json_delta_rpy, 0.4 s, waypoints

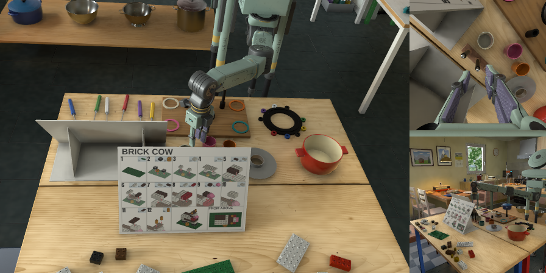R 821 -327 172, -1 -1 -100, -69 73 0, 32. Base. Camera 1750 -464 1139, -69 12 -71, 8 99 9

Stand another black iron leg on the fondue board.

{"arm": {"position": {"x": 0.9, "y": 0.3, "z": -74.5}, "rotation": {"roll": 0.0, "pitch": -0.7, "yaw": 0.0}, "grip": 0.26}, "base": {"forward": -0.1, "left": -0.2, "turn_left": 0.0}}
